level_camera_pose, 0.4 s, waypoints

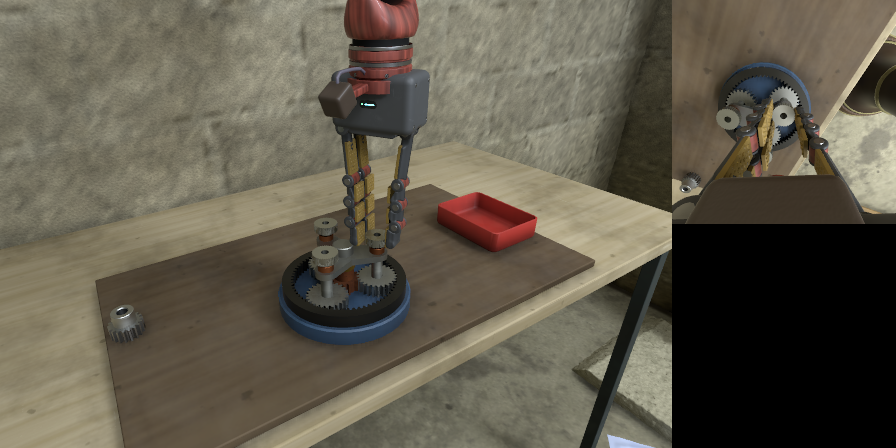R 42 247 463, 0 100 0, 86 0 -52, 27. Base. Camera 367, -2 46 89, 100 3 0
R510562366500600500586500448027 B500500500

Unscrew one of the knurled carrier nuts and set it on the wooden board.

R510562366500600500592500540018
